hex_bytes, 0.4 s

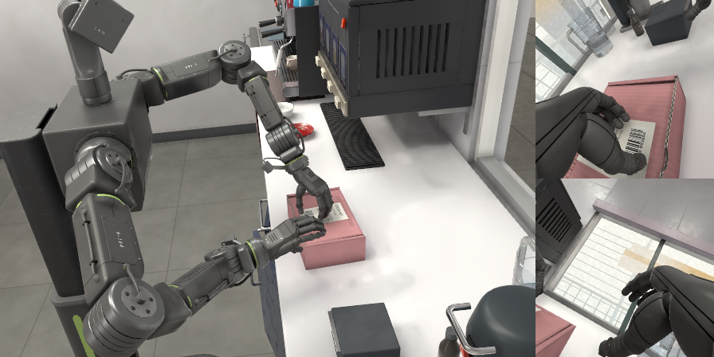R 31 682 881, 70 55 45, 58 -81 9, 62, tips 13 2 105, 18 76 105, 3 76 106, -11 76 102, -23 78 91. L 48 749 1061, -7 99 -10, -81 0 59, 43, tips 13 -11 104, 18 -68 105, 3 -66 105, -10 -68 102, -23 -70 91. Base. Camera 1725, -4 51 86, 100 8 0

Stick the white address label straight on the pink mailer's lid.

8017FF7FC8008008003B6800800800800800800800800800800800800800800800807815860800800800738800800800800800800800800800800800800800800800800800800
